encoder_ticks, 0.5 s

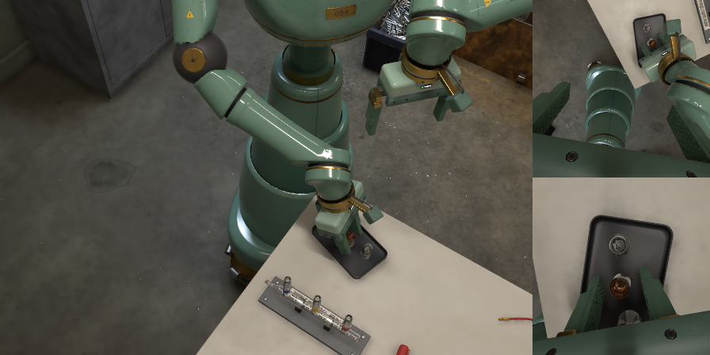R joints 38 12 -70 59 57 -58 17, 466 -54 23, 24 24 -94, 71 -70 0, 40. L joints 81 16 -89 95 115 -108 114, 411 22 310, 0 0 -100, 0 -100 0, 110. Torso joints 560. Camera 954 -367 1081, -53 15 -84, 25 97 1
2482,2188,1254,2724,2694,1389,2245,40,2967,2228,1032,3128,3354,821,3341,110,560

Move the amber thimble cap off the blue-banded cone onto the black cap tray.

2486,2208,1261,2782,2700,1344,2282,41,2968,2228,1032,3128,3354,821,3341,110,560
